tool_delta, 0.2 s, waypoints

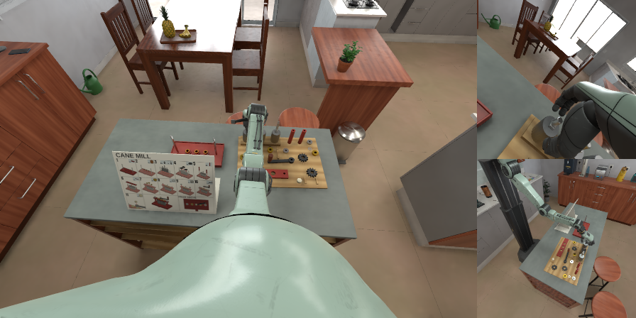R 49 792 732, 0 100 0, -5 0 100, 59, tips 20 17 148, 31 95 150, 8 96 149, -14 48 79. Base. Head 11 56. Camera 910, 0 83 56, 100 0 0

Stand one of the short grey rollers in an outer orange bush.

R500501516500500498501t500500500i500500500m500499500r500501500 B500500500
